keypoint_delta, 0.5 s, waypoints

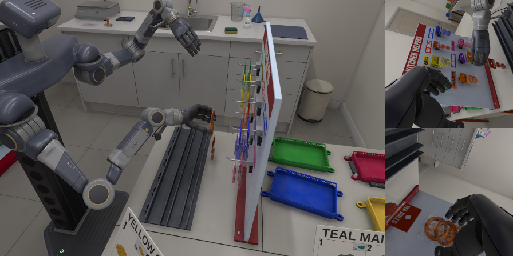R 68 604 816, 91 38 -19, 20 1 98, 53, tips 15 12 125, 21 80 125, 4 80 125, -12 81 121, -27 82 109. L -4 406 1087, 59 80 -11, -12 22 97, 64, tips 15 -7 125, 21 -86 126, 4 -86 125, -12 -86 122, -27 -89 109. Base. Camera 788, 0 60 80, 100 0 0

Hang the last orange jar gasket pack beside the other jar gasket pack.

R564504545504498515498498487t500504500i500498500m501499500r500500500l500502500 L500500500501499496500501504t500500500i500500500m500500500r500500500 B500500500
